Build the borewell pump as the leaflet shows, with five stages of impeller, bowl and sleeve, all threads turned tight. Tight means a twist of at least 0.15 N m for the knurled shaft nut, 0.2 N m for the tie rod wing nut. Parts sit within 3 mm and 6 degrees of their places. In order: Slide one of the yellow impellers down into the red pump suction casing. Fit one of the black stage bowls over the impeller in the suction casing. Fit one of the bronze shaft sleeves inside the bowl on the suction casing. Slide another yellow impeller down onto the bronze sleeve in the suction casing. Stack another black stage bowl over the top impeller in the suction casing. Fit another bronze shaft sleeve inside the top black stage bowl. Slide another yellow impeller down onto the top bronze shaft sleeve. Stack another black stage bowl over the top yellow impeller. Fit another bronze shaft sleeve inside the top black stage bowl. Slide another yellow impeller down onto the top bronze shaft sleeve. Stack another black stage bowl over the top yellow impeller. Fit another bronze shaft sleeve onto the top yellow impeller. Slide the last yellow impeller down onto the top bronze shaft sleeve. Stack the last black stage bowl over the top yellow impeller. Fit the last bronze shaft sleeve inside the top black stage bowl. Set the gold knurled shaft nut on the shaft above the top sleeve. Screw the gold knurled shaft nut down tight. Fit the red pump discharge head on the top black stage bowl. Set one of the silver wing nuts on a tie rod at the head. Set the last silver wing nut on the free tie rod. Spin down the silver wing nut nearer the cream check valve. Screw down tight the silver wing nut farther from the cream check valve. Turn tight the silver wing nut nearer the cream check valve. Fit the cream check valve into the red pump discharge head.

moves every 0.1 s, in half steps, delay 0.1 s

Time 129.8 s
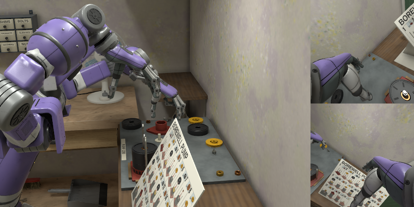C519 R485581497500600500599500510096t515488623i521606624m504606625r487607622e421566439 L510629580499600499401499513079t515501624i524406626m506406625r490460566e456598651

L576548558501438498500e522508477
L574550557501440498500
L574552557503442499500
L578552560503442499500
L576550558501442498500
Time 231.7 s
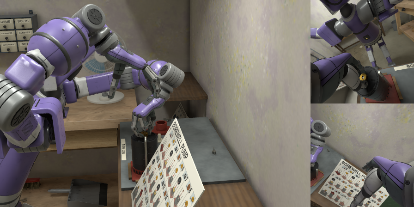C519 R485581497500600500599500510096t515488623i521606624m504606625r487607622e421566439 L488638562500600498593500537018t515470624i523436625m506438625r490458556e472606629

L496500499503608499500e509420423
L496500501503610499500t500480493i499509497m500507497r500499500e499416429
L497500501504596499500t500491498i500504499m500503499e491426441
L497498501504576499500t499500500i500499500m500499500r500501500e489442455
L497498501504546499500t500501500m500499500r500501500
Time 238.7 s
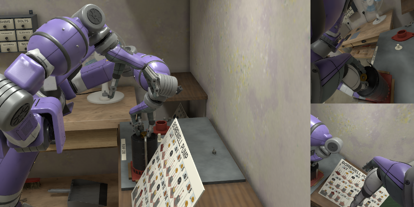C519 R485581497500600500599500510096t515488623i521606624m504606625r487607622e421566439 L488639562499600499576500436024t516473624i524434625m506434624r490457555e474585607

L500500500503476499500r500501502e496494505
L500500500500448500500i500499500m500499501r500501505
L500498500500422500500m500499501r500501505e493500536
L499500502500402500500m501499500r500501505e489496549
L501500503500392500500m501499500r500501505
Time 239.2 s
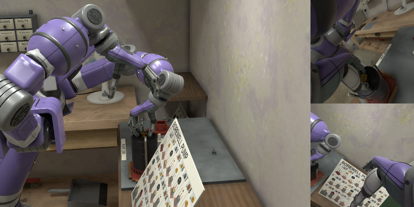C519 R485581497500600500599500510096t515488623i521606624m504606625r487607622e421566439 L488638562500600500597500475028t516475624i524432625m506432625r490458560e473584611

L500500500500390500500t499500500r500501505e481514582
L500500500499392502500i500499500e479538594
L499500502497392501500e469536597
L499500502498394499500
L500500500500390500500
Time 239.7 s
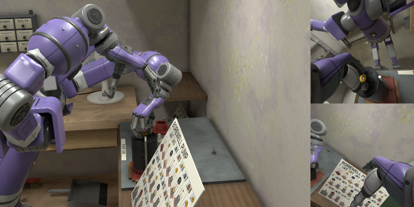C519 R485581497500600500599500510096t515488623i521606624m504606625r487607622e421566439 L488639562500600500573500569029t515475624i524431625m507431625r490459566e467589632

L500500500500390500500
L499500502500394500500
L498500499499400497500
L498498499499406497500
L498498499498416499500e450420493
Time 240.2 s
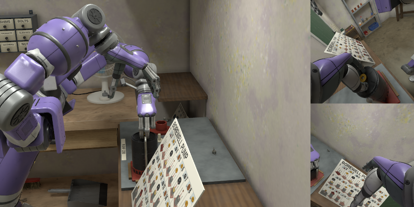C519 R485581497500600500599500510096t515488623i521606624m504606625r487607622e421566439 L488639562500600500482500598029t515475624i524431625m507431625r490459566e452582649

L498500499500426500500e462426480
L498500499502434501500e483460482
L500500500500432500500e498482487
L502500501498424499500e514496483
L502498501500418500500e531508476
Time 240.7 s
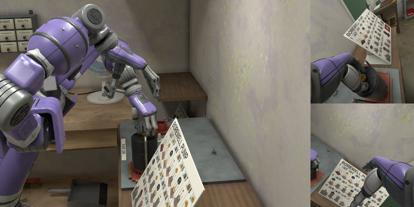C519 R485581497500600500599500510096t515488623i521606624m504606625r487607622e421566439 L488639562500600500424499565029t515475624i524431625m507431625r490459566e444568646

L503500499500408500500e552518462
L501500498500398500500e570526442
L501500498500392500500e582536427
L501500498500392500500e570524411
L501500498502390501500t500494500i500506500m500506500
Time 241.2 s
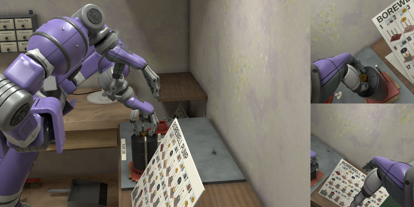C519 R485581497500600500599500510096t515488623i521606624m504606625r487607622e421566439 L488638562499600499402499481029t515475624i524431625m507431625r490459566e459574634

L498500499502390501500t500490500i500511500m500510500
L498500499502400501500t501493499i499503500m500503499
L498502499502422501500t502486495i498504498m499505497r500500497e514496442
L498502499501466503500t504477491i498508496m499509494
L500500500499520502500i498510496m499510495r500500497
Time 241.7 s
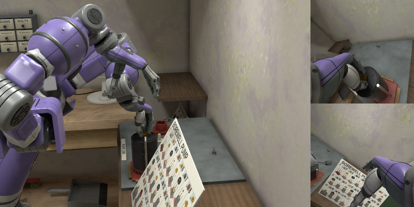C519 R485581497500600500599500510096t515488623i521606624m504606625r487607622e421566439 L488638562500600500450500413019t515469624i523435625m506435625r490459564e467573612

L499500502500566500500t503477492i498512496m500512495r500500497
L499500502500594500500t502478492e480504571
L502500501500606500500t501477492m500511496r500500497
L500500500500610500500r500499497
L500500500498608499500e462540608
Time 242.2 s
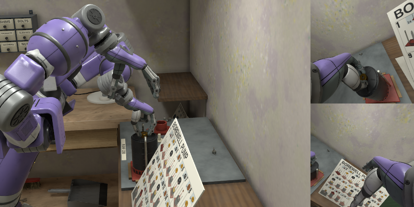C519 R485581497500600500599500510096t515488623i521606624m504606625r487607622e421566439 L488638562500600500405500468018t516469624i523436625m506436624r490459560e464575625

L500500500497608501500i499511497r500499497
L500500500500606500500e457554589
L500500500500604500500
L501500498500600500500t501477492r500499499e472544550
L501500498498598499500
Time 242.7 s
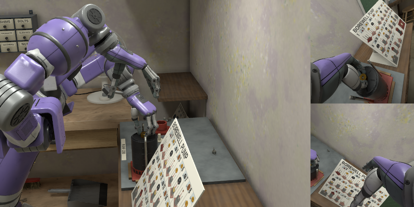C519 R485581497500600500599500510096t515488623i521606624m504606625r487607622e421566439 L488638562499600501421499561017t515469624i524437625m506436625r490458556e454588650

L501500498498596499500
L501500498500600500500e525560493
L501500498500604500500
L501502498500610500500
L499500497500612500500
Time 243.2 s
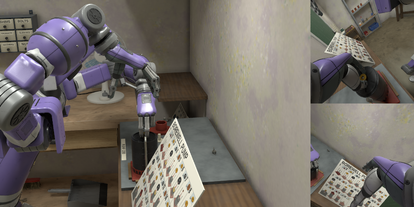C519 R485581497500600500599500510096t515488623i521606624m504606625r487607622e421566439 L488638562500600500501500600018t515469624i524437625m506436625r490457556e456601652

L499500497500610500500e559522426
L499500497500610500500
L497500497502608501500e551494411
L497500497502610501500e543480409
L497500497503612499500e535462408
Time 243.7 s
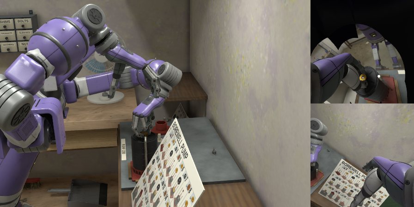C519 R485581497500600500599500510096t515488623i521606624m504606625r487607622e421566439 L488639562500600499585501552018t515470624i524437625m506437625r490457556e470607633

L497500497503612499500e522440417
L497500497503614499500e509418419
L497500497503606499500t500481494i499507498m500507498e500420427
L496498499504590499500t499494498i499503499m500502499e493434441
L496498499504572499500t499501500i499500500m500499500e488444458
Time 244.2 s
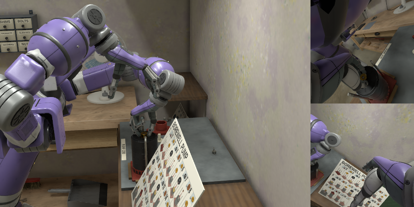C519 R485581497500600500599500510096t515488623i521606624m504606625r487607622e421566439 L488639562500600498590500457018t516470624i524437625m507437625r490457556e475591613

L498498499503540499500t499501500i500499500m500499500
L498498499503514499500t499501500i500498500m500498500
Lt499502500i500498500m500497500
L499500502t499503500i500497500
Li500498500
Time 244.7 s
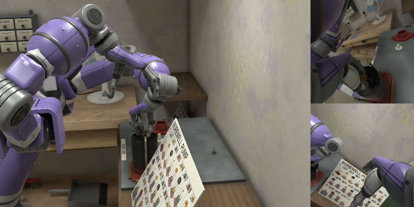C519 R485581497500600500599500510096t515488623i521606624m504606625r487607622e421566439 L488638562499600499577500436024t516473624i524434625m506434625r490457556e474584607

Li500499500m500499500r500501503
Lm500499500r500501505
Lm500499500r500501506
Li500499500r500501506
Lm500499500r500501505
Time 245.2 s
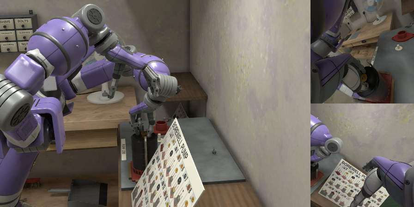C519 R485581497500600500599500510096t515488623i521606624m504606625r487607622e421566439 L488638562500600500577500436028t515475624i524432625m507432625r490459561e473584607

hold
Lr500501502
L499500502500486500500
L499500502500460500500e498498514
L502500501500432500500
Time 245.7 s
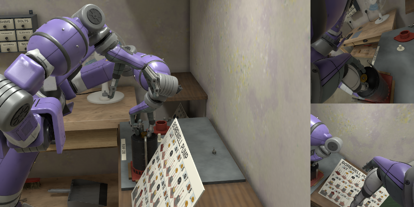C519 R485581497500600500599500510096t515488623i521606624m504606625r487607622e421566439 L488638562500600500582500442029t515475624i524431625m507431625r490460566e474584608

L502500501500410500500e491498541
L500502500500396500500
L500500500500390500500
L499500502500390500500e478526591
L499500502498392499500e473540599
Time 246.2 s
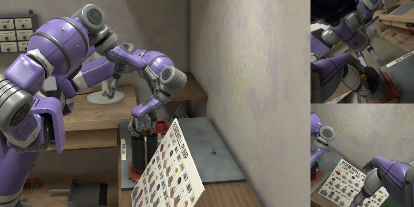C519 R485581497500600500599500510096t515488623i521606624m504606625r487607622e421566439 L488639562500600501596500528029t515475624i524431625m507431625r490460566e471585620

L499500502498394499500
L500498500498390499500
L500500500500392500500
L500500500500390500500
L500498500498396499500
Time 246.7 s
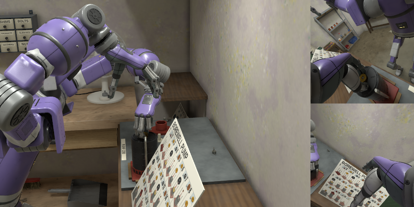C519 R485581497500600500599500510096t515488623i521606624m504606625r487607622e421566439 L488639562500600501528499596029t515475624i524431625m507431625r490460566e459588644

L500498500498402499500
L498500499498412499500e447424502
L498500499500422500500
L498498499500430500500e472446481
L498500499500430500500e492478487
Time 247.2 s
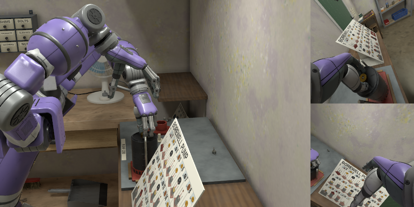C519 R485581497500600500599500510096t515488623i521606624m504606625r487607622e421566439 L488638562499600500447499585029t515475624i524431625m507431625r490460566e445571648

L500500500500426500500e511494487
L502498501501420498500e527504479
L503500499501412498500e546514468
L503500499500402500500e564522449
L503500499498392499500e579532430
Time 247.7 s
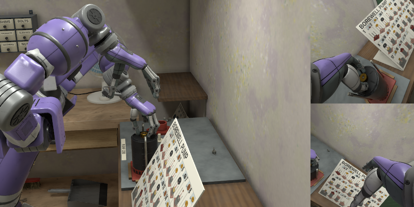C519 R485581497500600500599500510096t515488623i521606624m504606625r487607622e421566439 L488639562500600500404500526029t515475624i524431625m507431625r490460566e449570643

L501500498500390500500e577532415
L498502499502390501500t500495500i500504500m500504500
L498500499502390501500t500490500i500510500m500509500
L498500499502398501500t500495499i499502500m500501500
L500500500501414503500t502488496i499503498m500502498r500499498e517494434
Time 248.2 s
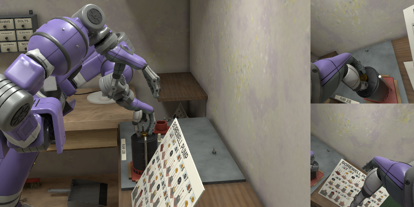C519 R485581497500600500599500510096t515488623i521606624m504606625r487607622e421566439 L488638562501600499426500433020t514472625i524436626m507436625r490460566e465574621

L500502500501446503500t504480493i498506497m499506496r500500497
L500500500500502500500t504477491i498510496m499509496r500500497
L501500503500554500500t504477492i498511497m499509497r500500497
L501500503500588500500r500500497
L502498501500606500500r500500497e475512586
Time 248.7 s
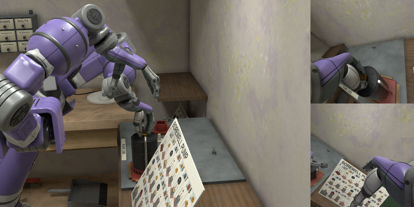C519 R485581497500600500599500510096t515488623i521606624m504606625r487607622e421566439 L488639562500600500429500429018t514469624i523436625m505437623r490460562e467574615

L502500501499610502500r500499497
L502500501499612502500r500499497e461536609
L500500500498608499500
L500500500498610499500r500499498
L500500500498608499500e456554580
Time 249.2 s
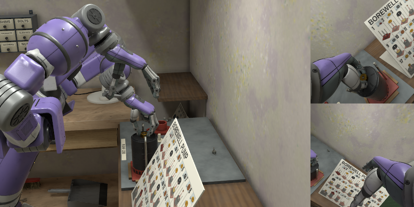C519 R485581497500600500599500510096t515488623i521606624m504606625r487607622e421566439 L488639562500600500402499522018t514469624i523436625m505437624r490459558e459581640

L500500500498600499500
L501500498500596500500t502478492r500499499
L501500498500594500500
L501500498500596500500e519558500
L498500499500604500500
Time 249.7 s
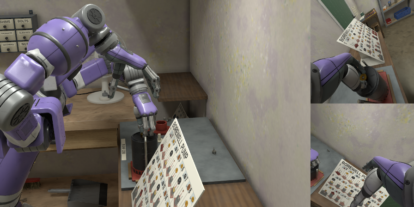C519 R485581497500600500599500510096t515488623i521606624m504606625r487607622e421566439 L488638562500600500458500591018t514469624i523436625m505437624r490457556e452594654

L498500499500608500500
L499500497500608500500
L499500497500608500500e558522430
L498500499500610500500
L496500499500610500500e552496414
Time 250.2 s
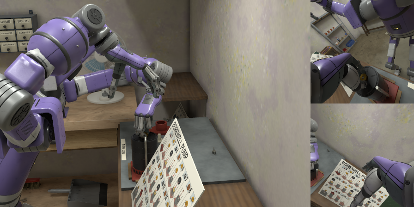C519 R485581497500600500599500510096t515488623i521606624m504606625r487607622e421566439 L488639562500600499553501585017t514469624i523436625m505437624r490457556e464606643

L496500499503610499500
L496498499503608499500e536476413
L496498499503610499500e524444417
L496500501503608499500e509418425
L497498501503608497500t502479493i499510497e499414430
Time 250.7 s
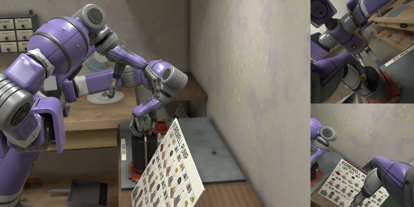C519 R485581497500600500599500510096t515488623i521606624m504606625r487607622e421566439 L488639562499600498600501500018t514470624i523436625m505438624r490457556e475601621

L497498501503598497500t500490498i500504499m500503499e491422441
L497498501503578499500t499500500i500499500m500499500e488440458
L499498504503550499500t500501500e492462472
L499498502503522499500t500501499i499498500m500498500
Lt499501499i500498500m500497500
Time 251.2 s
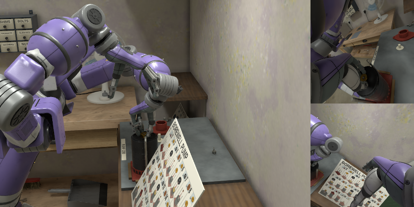C519 R485581497500600500599500510096t515488623i521606624m504606625r487607622e421566439 L488638562499600499577500436022t515472624i523435625m505437624r490457556e474584608

Li500498500m500497500
L501500503503498499500i500499500m500499500
L501500503503480499500t500501500
L500500500500454500500e497500516
L499500502500428500500
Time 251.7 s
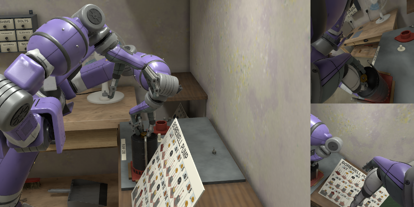C519 R485581497500600500599500510096t515488623i521606624m504606625r487607622e421566439 L488638562500600500583500444025t514474624i523433625m505434624r490457556e473584607

L499500502500408500500t501501500i500499500m500498500r500501503e489498549
L502500501500394500500m500498501r500501505
L502500501500392500500r500502505
L500502500500392500500t500501501i501499500m501498501r500501505e479534592
L499500502500392500500t500501501r500501504e473544599
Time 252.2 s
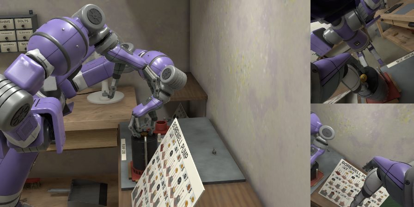C519 R485581497500600500599500510096t515488623i521606624m504606625r487607622e421566439 L488638562500600500595500530028t514475624i523432625m505432625r490459561e470584621

L499500502498390499500r500501504
L499498502498394499500e445488583
L500500500500392500500t501500500e440486578
L500500500500392500500
L500500500498396499500
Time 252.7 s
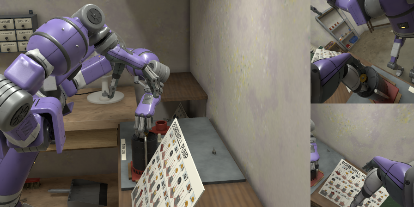C519 R485581497500600500599500510096t515488623i521606624m504606625r487607622e421566439 L488639562499600501525499597030t515476625i524431625m506431625r490460565e459588644

L500498500499402497500e440436523
L498498499499410497500e444414497
L498498499500422500500
L498500499500430500500e476450482
L498502499500430500500e495482488
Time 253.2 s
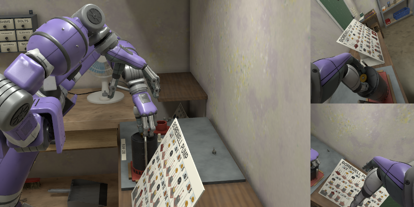C519 R484581497500600500599500510096t515488623i521606624m504606625r487607622e421566439 L488638562500600500446500584029t515476625i524431625m506431625r490460565e445570648

L500500500500424500500e511494485
L502498501500420500500e526502477
L503500499500410500500e547512464
L503500499500398500500e567524446
L503500499500394500500e581536429
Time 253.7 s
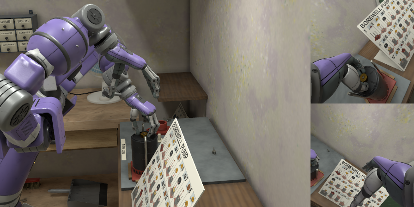C519 R485581497500600500599500510096t515488623i521606624m504606625r487607622e421566439 L488639562499600500403499524029t515476625i524431625m506431625r490460565e449569642

L501500498500390500500e579536414
L499502497502404501500
L498504499505420506500t500499500i500499500
L500502500505448506500t500493500i500505500m500506500
L500502500501478503500t500489500i500511500m500510500
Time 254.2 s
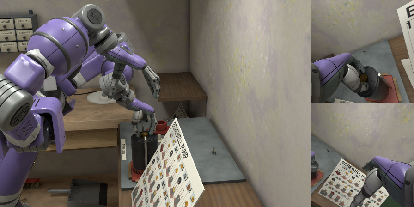C519 R485581497500600500599500510096t515488623i521606624m504606625r487607622e421566439 L488639562498600500419498442029t515475625i524431625m506431625r490460565e465575622

Lt500494499i499502500m500502500
Lt502482494i498505498m500506497r500499498
Lt504468486i497511495m499512493r500500497
Lt504464483i498516494m499516492r500500497
L501500503500516500500r500500497
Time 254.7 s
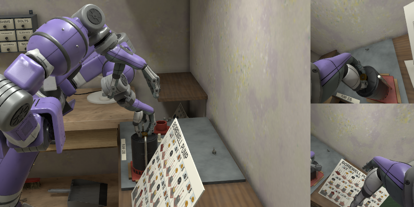C519 R485581497500600500599500510096t515488623i521606624m504606625r487607622e421566439 L488639562497600500422498438018t515469624i523436625m506436624r490460563e466574619

L501500503499542502500t504464483i498518494m499517492r500500497
L502500501497570501500
L502500501496592501500r500499497e472530590
L501500503496606501500
L502500501497610501500e457550602
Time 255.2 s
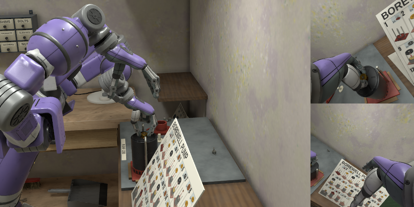C519 R485581497500600500599500510096t515488623i521606624m504606625r487607622e421566439 L488639562497600500401497490016t516469624i524436625m504438624r490459559e463578632

L502500501497606501500r500499498
L500500500496606501500
L500500500496604501500
L501500498496600501500t502464483m501515493r500499499
L501500498497600501500
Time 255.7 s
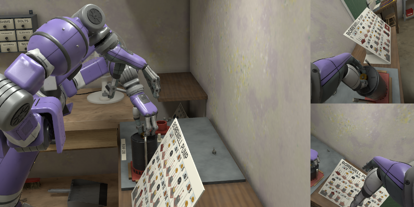C519 R485581497500600500599500510096t515488623i521606624m504606625r487607622e421566439 L488639562497600501435497576016t516468624i524436625m504438624r490458556e453592652

L501500498497604501500e526558489
L501500498496608501500
L499500497496608501500
L499500497498608499500
L497500497498610499500e556512423
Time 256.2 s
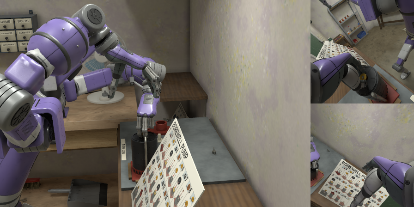C519 R485581497500600500599500510096t515488623i521606624m504606625r487607622e421566439 L488639563497600500526501597016t515468624i524437625m505437625r490457556e461606648

L497500497497610501500e551498418
L497500497497608501500
L496500499497608501500e541488410
L496500499500608500500e528460417
L496500501500606500500e517436426
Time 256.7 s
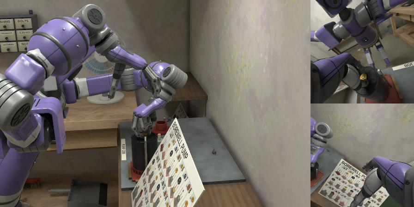C519 R485581497500600500599500510096t515488623i521606624m504606625r487607622e421566439 L489639562497600499595503530016t520468624i524436625m505439624r490457556e473607626

L495500503500588500500t495465483i497519492e505436443
L496500505502564501500e501448456
L498500506502532501500t488466483i497520492m501511494
hold
Lt486467483
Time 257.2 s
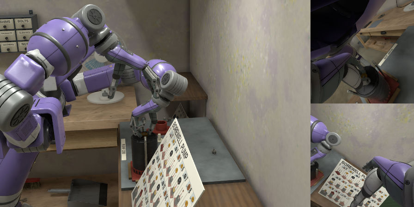C519 R485581497500600500599500510096t515488623i521606624m504606625r487607622e421566439 L488639561497600499597503475013t526467623i523435625m504441624r490457556e476594613

Lt485467483
Lt492478492i499512496m501507497
Lt498496499i500502499m500501499
Lt500501500i500499500m500499500
Lt500501500i500499500m500498500
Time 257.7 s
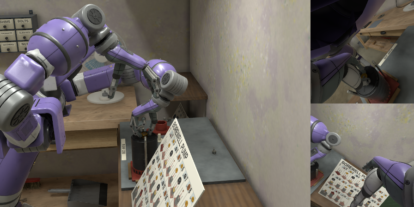C519 R485581497500600500599500510096t515488623i521606624m504606625r487607622e421566439 L488639561497600499597503475015t526468624i523434625m504441624r490457556e476594613

L498500506t500501500i500498500m500498500
Lt500501500i500497500m500497500
Lt497507500i500493500m500492500r500501503
Lt492508500i500496500m501491500r500502506
Lt490509500i500499500m502494501r500503507
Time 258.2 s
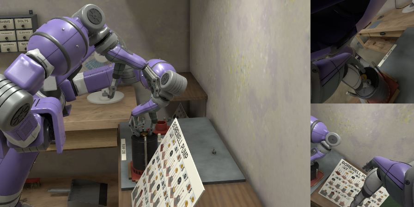C519 R485581497500600500599500510096t515488623i521606624m504606625r487607622e421566439 L488639562497600500597503474026t524473624i523429625m504434624r490458558e475594613

Lt489506500r500501505
L500494500t491509500i500496500m501495501r500500504
L500478500t493514499i500490500m500489500r500500503e493470496
L502462507500496500500t500513500i500486500m500486500e487454500
L506448527500486500500t504507500e479450519
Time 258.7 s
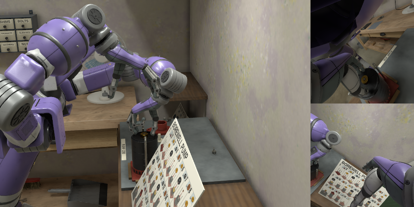C519 R485581497500600500599500510096t515488623i521606624m504606625r487607622e421566439 L488635562497600500597503474051t510488624i523422625m506422625r490460565e475592613

L510450555500472500500e472458548
L513470584501454498500t503499501e467478580
L517494600501444498500e464500596
L518506608500442500500e461514597
L518514608500444500500e455516591
